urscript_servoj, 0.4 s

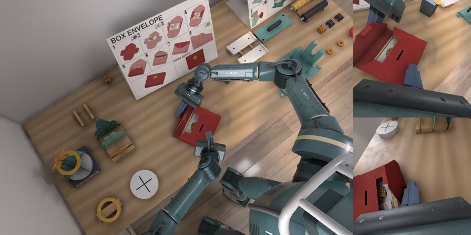R joints 53 53 -70 77 -61 58 -78, 511 -221 836, 11 72 -68, 99 -16 -1, 0. L joints 75 5 -106 103 -138 43 46, 350 -183 860, 21 -63 -74, -95 -31 -1, 0. Torso joints 397. Base. Camera 355 80 1871, 14 -26 -96, -88 -48 0
servoj([0.9289, 0.9264, -1.2173, 1.3471, -1.0617, 1.0076, -1.3608]) # right
rq_move(255) # right
servoj([1.3157, 0.0859, -1.8528, 1.7942, -2.4129, 0.7526, 0.7949]) # left
rq_move(255) # left
set_torso([0.397])
set_base([0.000, 0.000, 0.0000])

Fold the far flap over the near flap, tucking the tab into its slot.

servoj([0.9250, 0.9697, -1.2119, 1.4072, -1.0602, 1.0023, -1.3381]) # right
rq_move(254) # right
servoj([1.3080, 0.0754, -1.8665, 1.7741, -2.4028, 0.7539, 0.7888]) # left
rq_move(254) # left
set_base([0.000, 0.000, -0.0003])
